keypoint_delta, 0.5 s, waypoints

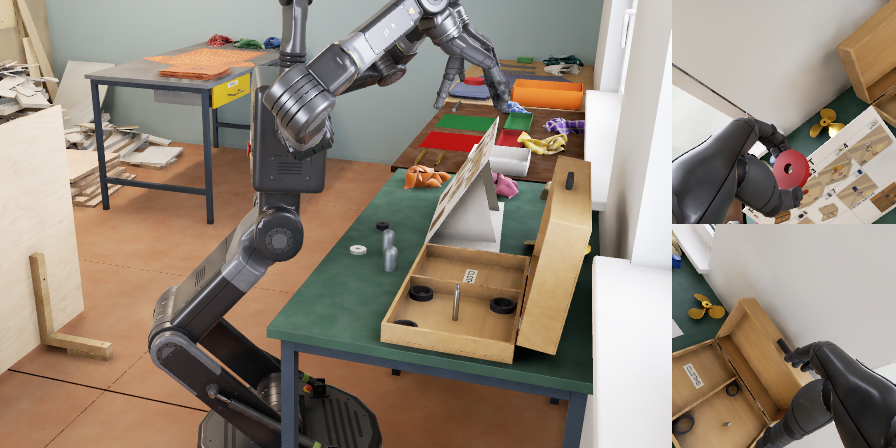R 260 298 1432, 0 100 0, 99 0 12, 96, tips 15 -12 123, 21 106 124, 4 106 125, -13 107 122, -28 104 102. L 367 344 1965, 0 100 0, -94 0 34, 45, tips 15 -16 124, 24 -77 125, 6 -76 125, -10 -43 56, -22 -42 50. Base. Camera 1556, 1 36 93, 100 -2 0

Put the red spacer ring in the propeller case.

R500500502500500500500500500 L500500502513500495487500505t501486498i499508499m500506499r500500500l500500500 B499486509
